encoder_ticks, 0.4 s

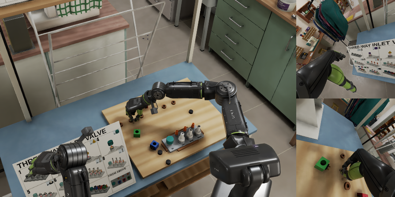R joints 104 66 -115 84 106 -39 -13, 567 -378 50, 5 3 -100, 91 41 6, 0, tips 15 33 125, 17 52 126, 7 43 68, -10 40 60, -21 40 55. L joints 117 29 -74 72 78 -97 41, 567 163 371, 0 0 -100, -100 0 0, 96, tips 15 12 123, 21 -106 124, 4 -106 125, -13 -107 122, -28 -104 102. Torso joints 390. Base. Camera 112 527 1287, 26 -63 -73, -91 -42 3
3235,2797,737,3006,3251,1608,1900,0,15,33,125,17,52,126,7,43,68,-10,40,60,-21,40,55,3376,2378,1202,2869,2936,941,2517,96,15,12,123,21,-106,124,4,-106,125,-13,-107,122,-28,-104,102,390,0,0,2048

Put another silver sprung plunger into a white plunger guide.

3260,2813,745,3025,3239,1577,1915,0,17,43,122,17,49,124,7,44,65,-10,41,58,-21,41,53,3376,2379,1203,2870,2936,941,2517,96,15,12,123,21,-106,124,4,-106,125,-13,-107,122,-28,-104,102,390,0,0,2048
